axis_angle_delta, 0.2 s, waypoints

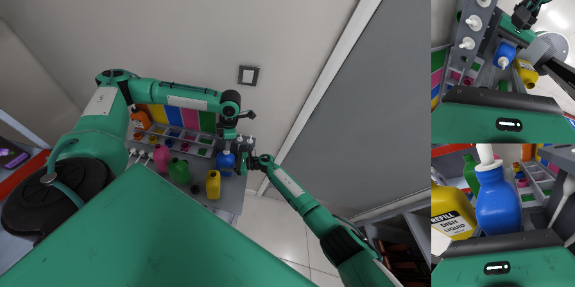R 496 239 86, -34 89 -30, 93 36 -1, 62. L 499 234 243, 1 0 -100, -79 -61 -1, 36. Base. Camera 121 45 743, 54 35 -76, 55 -84 0

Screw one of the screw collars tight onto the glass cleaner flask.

right position: 0.0 0.0 0.0; rotation: -0.06 -0.96 -0.26 0.1; gripper: 5.7
left position: 0.0 0.0 0.0
base: 0.0 0.0 0.0
